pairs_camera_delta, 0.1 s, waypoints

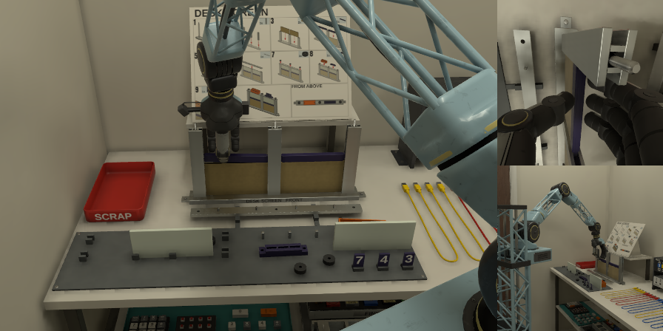R -64 -40 1253, 0 70 71, -3 -71 70, 14, tips 0 -20 176, 30 18 179, 0 18 178, -30 18 179. Base. Camera 761, -1 -86 -52

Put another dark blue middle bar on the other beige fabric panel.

position x=+10 y=-13 z=-19 rotation rx=-0.2 ry=+0.0 rz=-0.1 grip=+11 thumb thumb_x=+0 thumb_y=-6 thumb_z=+0 index index_x=+0 index_y=+5 index_z=+0 middle middle_x=+0 middle_y=+5 middle_z=+0 ring ring_x=+0 ring_y=+5 ring_z=+0
